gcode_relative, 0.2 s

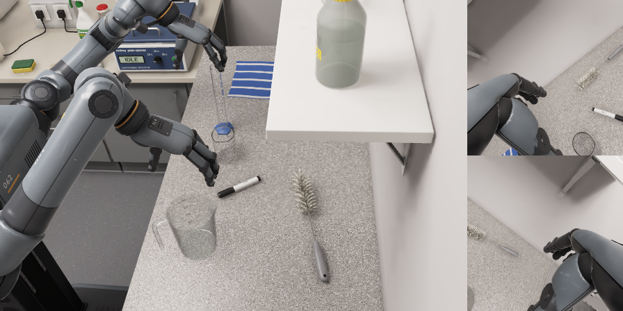R 584 -124 413, 0 0 -100, 100 0 0, 96, tips 17 -13 122, 29 106 124, 6 107 125, -18 107 121. L 531 292 360, 0 0 -100, -100 0 0, 96, tips 17 13 122, 29 -106 123, 6 -107 125, -18 -107 121. Camera 828 -730 1059, -16 69 -70, 99 13 -10

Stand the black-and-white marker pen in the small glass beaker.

T2 M100 (middle) 0.0 2.0 0.0
